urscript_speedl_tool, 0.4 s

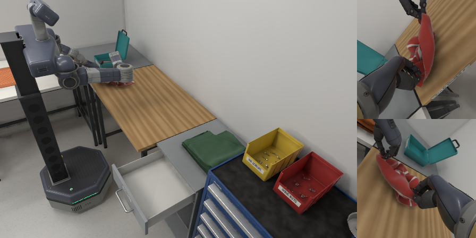R -390 938 1639, 11 99 8, -26 -5 96, 0, tips 16 47 121, 22 60 126, 3 56 125, -12 51 122, -28 53 109. L -587 1009 1711, 5 100 8, -93 7 -36, 0, tips 17 -46 121, 24 -59 126, 5 -55 125, -12 -51 122, -28 -52 109. Base. Camera 1857, 5 63 77, 100 -8 0

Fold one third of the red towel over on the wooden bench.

speedl(in_tool([-0.037, -0.066, -0.046, 0.03, 0.04, 0.29]), a=5) # right
rq_move(255) # right
set_thumb([0.000, 0.000, 0.000]) # right
set_index([0.000, 0.000, 0.000]) # right
set_middle([0.000, 0.000, 0.000]) # right
set_ring([0.000, 0.000, 0.000]) # right
set_little([0.000, 0.000, 0.000]) # right
speedl(in_tool([0.014, -0.059, -0.081, 0.03, 0.02, 0.02]), a=5) # left
rq_move(255) # left
set_thumb([0.000, 0.000, 0.000]) # left
set_index([0.000, 0.000, 0.000]) # left
set_middle([0.000, 0.000, 0.000]) # left
set_ring([0.000, 0.003, 0.000]) # left
set_little([0.000, 0.000, 0.000]) # left
set_base([0.000, 0.000, 0.000])
